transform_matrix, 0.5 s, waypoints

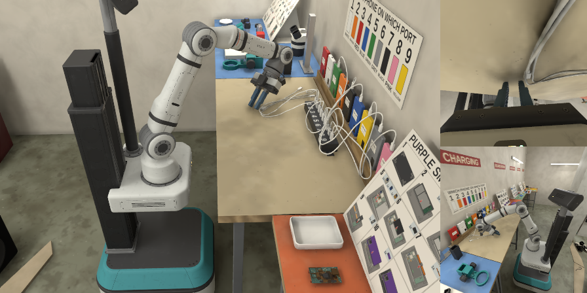R 433 136 18, -50 -48 -72, 70 -72 0, 20. Base. Camera 280 -1175 772, 1 81 -59, 100 -2 -1
matrix: 0.520 0.695 -0.496 0.433 0.502 -0.719 -0.481 0.136 -0.691 0.001 -0.723 0.018; gripper: 0.020
base: 0.000 0.000 0.000

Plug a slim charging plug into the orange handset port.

matrix: 0.525 0.695 -0.491 0.457 0.504 -0.719 -0.479 0.111 -0.685 0.004 -0.728 0.018
